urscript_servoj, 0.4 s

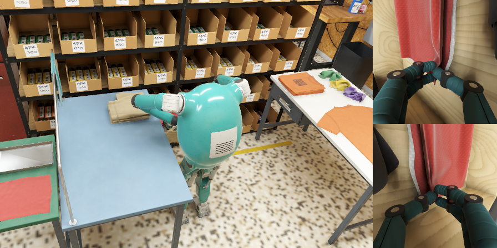R joints 77 25 -122 110 12 -86 141, 378 -98 685, 69 -7 -72, 72 -7 69, 0, tips 0 -6 142, 12 8 145, -12 7 145. L joints 69 35 -113 112 -1 -78 122, 390 97 684, 69 -7 -72, -72 9 -69, 0, tips 0 5 142, 12 -6 144, -12 -7 144. Torso joints 472. Base. Camera -1272 885 2279, 66 -38 -65, -43 -90 10
servoj([1.3503, 0.4404, -2.1251, 1.9268, 0.2074, -1.5075, 2.4617]) # right
rq_move(255) # right
set_thumb([0.000, -0.006, 0.142]) # right
set_index([0.012, 0.008, 0.145]) # right
set_middle([-0.012, 0.007, 0.145]) # right
servoj([1.1968, 0.6122, -1.9730, 1.9496, -0.0215, -1.3649, 2.1264]) # left
rq_move(255) # left
set_thumb([0.000, 0.005, 0.142]) # left
set_index([0.012, -0.006, 0.144]) # left
set_middle([-0.012, -0.007, 0.144]) # left
set_torso([0.472])
set_base([0.000, 0.000, 0.0000])

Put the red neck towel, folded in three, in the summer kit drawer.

servoj([1.3483, 0.4398, -2.1295, 1.9287, 0.1995, -1.5064, 2.4602]) # right
set_thumb([0.000, 0.008, 0.134]) # right
set_index([0.012, -0.006, 0.139]) # right
set_middle([-0.012, -0.006, 0.138]) # right
servoj([1.1946, 0.6123, -1.9738, 1.9506, -0.0235, -1.3668, 2.1265]) # left
set_thumb([0.000, -0.010, 0.134]) # left
set_index([0.012, 0.005, 0.139]) # left
set_middle([-0.012, 0.004, 0.139]) # left
set_base([0.000, 0.000, 0.0003])
